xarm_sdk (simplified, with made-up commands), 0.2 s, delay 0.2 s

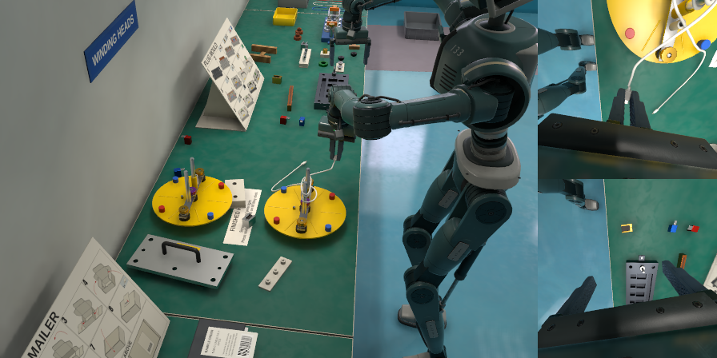R 406 -372 240, 0 1 -100, 97 24 0, 110. L 414 78 141, 0 -3 -100, 99 -16 1, 10. Base. Camera 386 1528 1135, 13 -79 -60, -99 -16 0
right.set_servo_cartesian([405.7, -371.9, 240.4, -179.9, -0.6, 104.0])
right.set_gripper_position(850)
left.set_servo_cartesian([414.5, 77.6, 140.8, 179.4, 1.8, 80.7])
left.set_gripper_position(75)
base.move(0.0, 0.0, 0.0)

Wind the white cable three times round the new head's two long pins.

right.set_servo_cartesian([405.8, -371.6, 240.6, -179.9, -0.6, 104.0])
left.set_servo_cartesian([359.5, 149.9, 137.8, 179.8, -3.5, 44.6])
left.set_gripper_position(0)
base.move(-0.1, 0.1, 0.0)
